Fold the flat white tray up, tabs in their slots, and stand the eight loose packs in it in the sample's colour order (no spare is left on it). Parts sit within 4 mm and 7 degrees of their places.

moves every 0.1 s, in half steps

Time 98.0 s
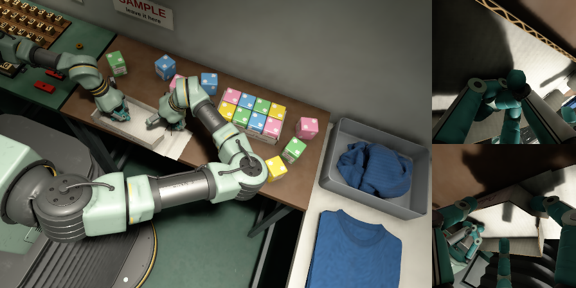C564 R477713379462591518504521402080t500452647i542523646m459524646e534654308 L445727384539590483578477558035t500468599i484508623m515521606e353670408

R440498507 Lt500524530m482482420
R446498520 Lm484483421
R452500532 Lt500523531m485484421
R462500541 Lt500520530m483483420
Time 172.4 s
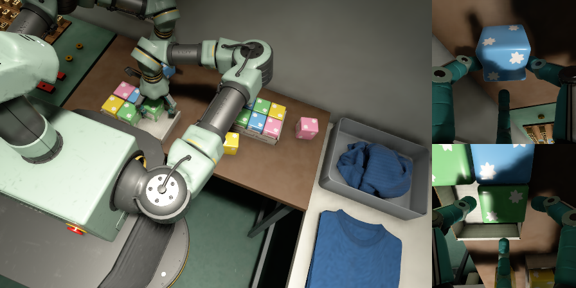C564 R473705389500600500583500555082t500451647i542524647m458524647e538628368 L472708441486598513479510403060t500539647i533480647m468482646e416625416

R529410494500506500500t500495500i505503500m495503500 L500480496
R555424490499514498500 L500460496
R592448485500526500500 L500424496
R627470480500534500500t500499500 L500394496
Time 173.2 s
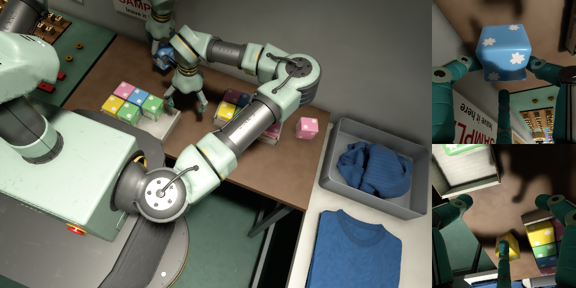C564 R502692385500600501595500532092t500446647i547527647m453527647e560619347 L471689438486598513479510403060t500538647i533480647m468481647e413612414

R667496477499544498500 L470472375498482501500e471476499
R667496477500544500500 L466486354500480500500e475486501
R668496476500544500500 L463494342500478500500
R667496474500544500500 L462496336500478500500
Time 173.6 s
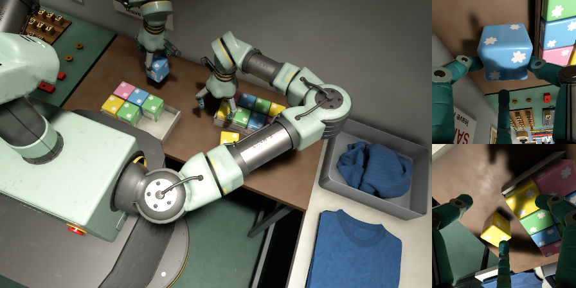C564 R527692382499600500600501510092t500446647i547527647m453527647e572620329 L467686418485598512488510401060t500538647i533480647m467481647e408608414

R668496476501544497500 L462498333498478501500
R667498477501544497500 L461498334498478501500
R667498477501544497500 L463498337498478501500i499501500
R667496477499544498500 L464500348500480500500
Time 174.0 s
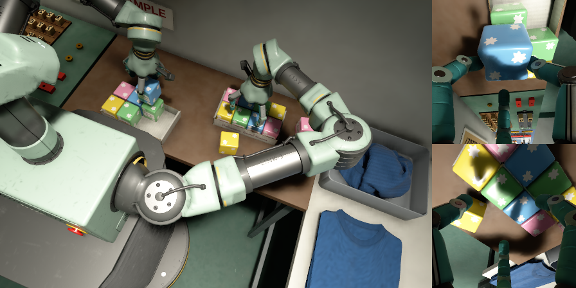C564 R552692379500600500599500487092t500446647i547527647m453527647e578622314 L462686394484598510499510401060t500538647i533480647m467481647e410607413

R667496477499544498500 L469506378500484500500
R666496475499544498500 L477510413500488500500
R667496477501544497500 L484508448
R665496478502544499500
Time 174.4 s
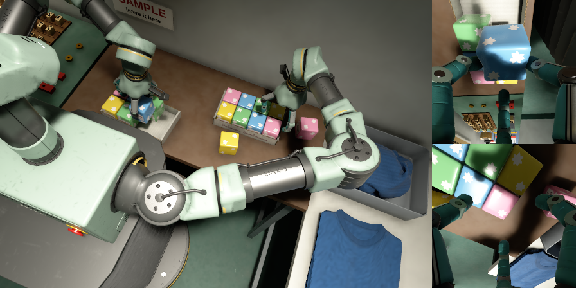C564 R577692376500600500594500465092t500446647i547527647m453527647e580623306 L459687378483598510506511401060t500538647i533480647m467481647e415609412

R658498477502544499500 L495500489497498499500
R644502479500542500500
R611508481499532498500
R576512486
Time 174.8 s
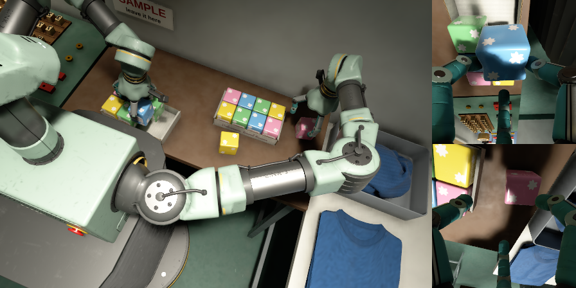C564 R600693373499600500584501446092t500446647i547527647m453527647e581625305 L459687377483598508507510401060t500538647i533480647m467481647e415610413

R541510491
R518506496501504497500
hold
hold
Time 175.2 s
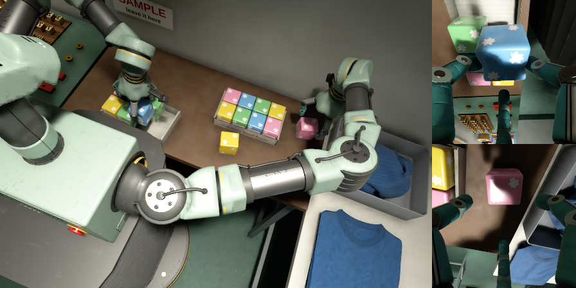C564 R605694372500600500582500443092t500446647i547527647m453527647e581626305 L459687377483598508507509401060t500538647i533480647m467481647e415610413

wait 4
R494496499 L496500500
R493494500
hold
hold
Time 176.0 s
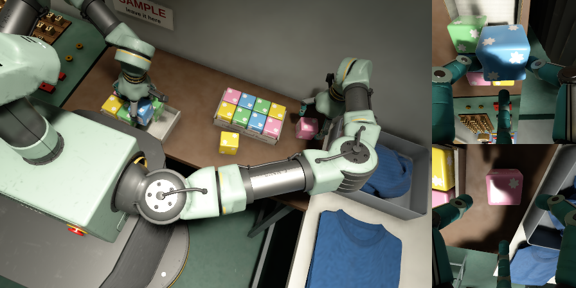C564 R605694372501600500582500443092t500446647i547527647m453527647e581626305 L458687377483598508507509401060t500538647i533480647m467481647e415610413

hold
hold
hold
hold
L496502498500506500500
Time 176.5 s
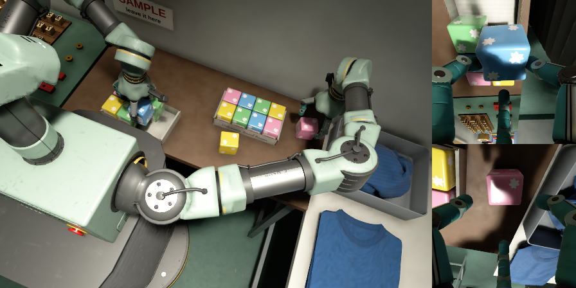C564 R605694372501600500582500443092t500446647i547527647m453527647e581626305 L458687377483598508507509401060t500538647i533480647m467481647e415610413

L496508498500510500500
L496518498
L497526499
L499530503
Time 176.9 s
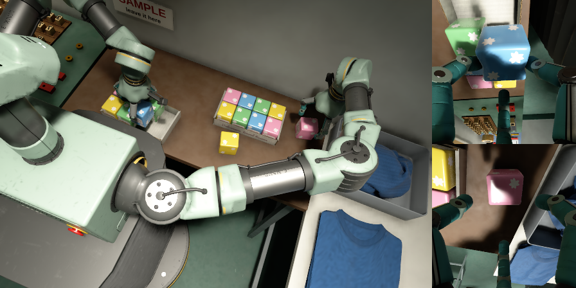C564 R605694372501600500582500443092t500446647i547527647m453527647e581626305 L458690377483598509503509400060t500538647i533480647m467481647e415611413

L500534504
L500532504
L499530503
L498530501
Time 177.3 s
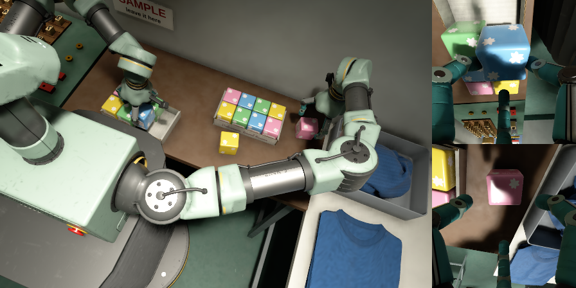C564 R605694372501600500582500443092t500446647i547527647m453527647e581626305 L459695378483598509503509400060t500538647i533480647m467481647e416615414

L497528499
L494530499
R499500498 L492532498
R499512498 L492534498
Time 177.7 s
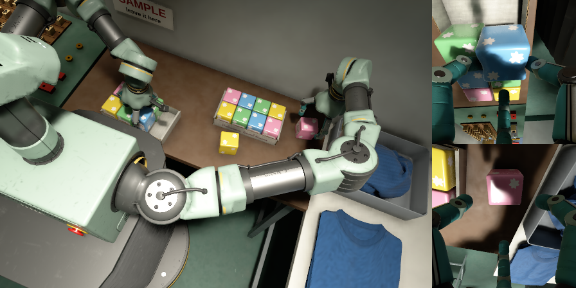C564 R605694372501600500582500443092t500446647i547527647m453527647e581626305 L458700378483598509503509400060t500538647i533480647m467481647e417618414

R499530498t500504500i497498500m503498500 L494532499
R497554499t500502500m502499500 L491522501
R497574499501500502500t500502500 L488510503
R496574498 L488502503
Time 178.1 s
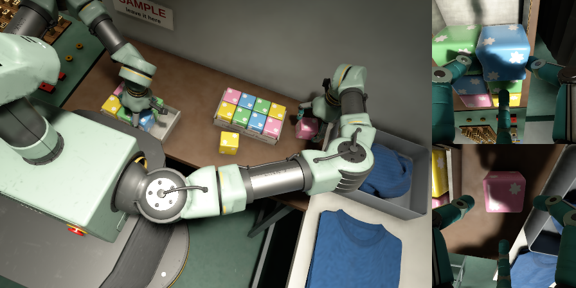C564 R605702372500600500582500443087t500448647i544526647m455526647e581629306 L457704378483598509503509400060t500538647i533480647m467481647e417621415

R496564498t500502500i498499500m503499500
R496542498500500500500t500503500i497498500m502499500
Rt500511500i490494500m509495500 L498498497
Rt500511500m510494500 L499502498
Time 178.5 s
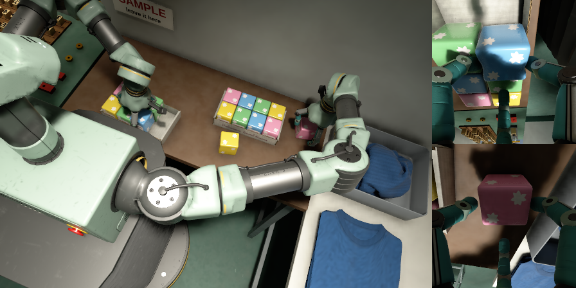C564 R605709372500600500582500443074t500455647i538522647m460523647e581633307 L457704379483598509503509400060t500538647i533480647m467481647e416621415

Rt500502499i497498499m503498499 L499506498
Rt500502499i496498499m504498499 L497506499t500501500i500501500m499499500
Rt500502500i498499500 L494504499t500503500i503499500m497498500
Rt500504500i497498500m504498500 L493500500t500505500i504499500m495497500
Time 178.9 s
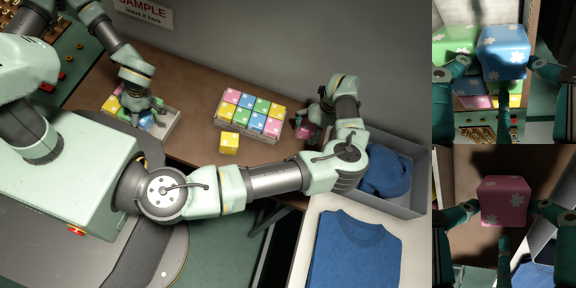C564 R605710372500600500582500443066t500459646i535521647m465521646e581633307 L457705379483598509503509400064t500541647i534479647m466480647e416622415

R497494499 L492496498i504499500
R497480499t500502500i498498500m502498500 L492486498t500503500i504499500
R499460498t500503500i497498500 L490478495t500501500e493490500
R498424497m501499500 L480474487e488492503
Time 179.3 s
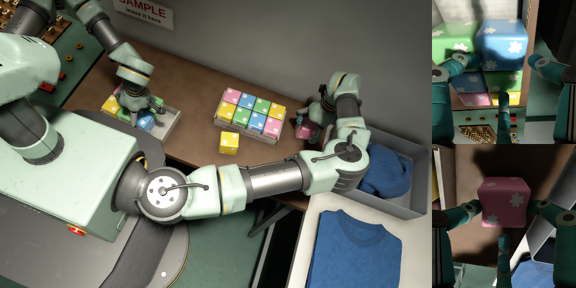C564 R605707372500600500582500443061t500461647i534520647m467519646e581632307 L456703379483598509503510400071t500544647i538478647m463478647e416621415

R495394496m502499500 L468478480i502499500
R485384498t500503500 L467490478i500499500
R470392497500496500500t500502500 L471504480i499500500
R440420497500486500500 L480514487
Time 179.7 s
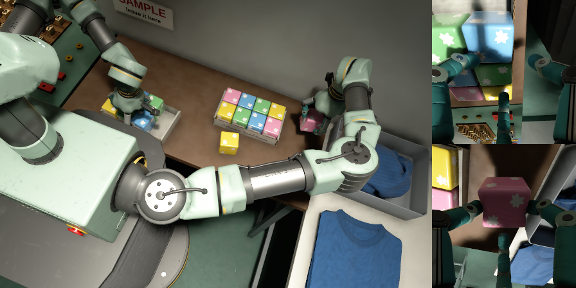C564 R603692372500600500582500443059t500462647i533520647m469518646e581626305 L452702376483598509503509400072t500544647i538478647m463478647e414621416

R411446497500474500500t500502500 L489518493
R376470494500464500500 L493514493
R353484495500458500500 L494508490
R338492492500456500500 L493502488
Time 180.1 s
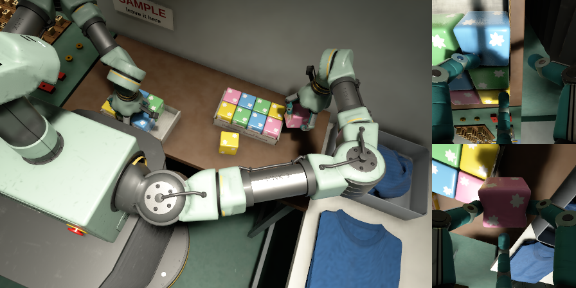C564 R586687372500600500591500458059t500462647i533520647m469518646e581623301 L451704375483598509503509400071t500544647i538478647m463478647e414623416

R329494493498454501500 L493500488
R329496493498454501500 L493496493i500501500
R329496493498452501500 L495492496
R329498493500452500500e488484550 L497480499
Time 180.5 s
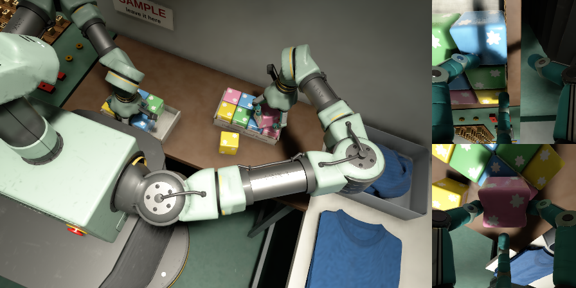C564 R562687371500600500598500481059t500462647i533520647m469518646e581622303 L451704374483598509503510400071t500544647i538477647m463478647e415623416

R329498493500452500500 L497466499
R328498492500452500500 L497456499i500502500
R328496492499454503500 L493450500i500501500
R328496492499454503500 L484444508501500497500
